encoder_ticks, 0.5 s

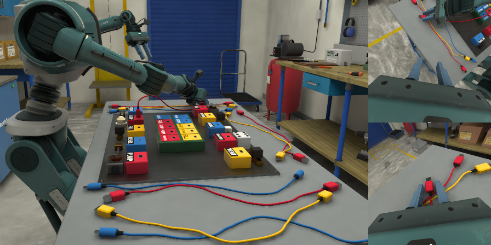R joints 63 -7 -88 59 -150 28 42, 566 227 15, 55 65 -52, 76 -65 -1, 29. L joints 104 111 -88 122 -66 77 -36, 325 401 204, 38 -42 -82, -74 -68 1, 36. Torso joints 402. Base. Camera 274 -1201 336, 14 95 -27, 99 -14 0
2767,1973,1041,2723,340,2361,2527,29,3231,3312,1042,3434,1297,2924,1642,36,402,0,0,2048

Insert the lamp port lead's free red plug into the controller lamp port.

2768,1970,1035,2714,352,2359,2520,1,3230,3312,1041,3432,1298,2925,1640,36,402,0,0,2048
